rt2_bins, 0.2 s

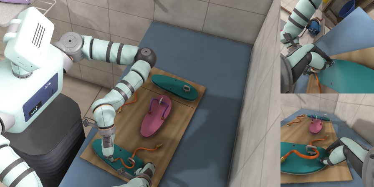R 564 5 838, -50 21 -84, 38 92 0, 10, tips 13 23 105, 13 56 105, 5 37 62. L 444 -20 853, 8 6 -99, -62 79 0, 0, tips 10 -33 103, 17 -40 105, 5 -36 58. Base. Camera 768 -414 1874, -29 56 -78, 87 49 3

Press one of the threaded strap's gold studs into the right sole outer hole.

0 128 128 128 128 128 128 218 128 128 128 128 127 128 128 128 128 128 128 131 128 128 128 219 128 138 129 127 118 129 128 128 131 128 128 128
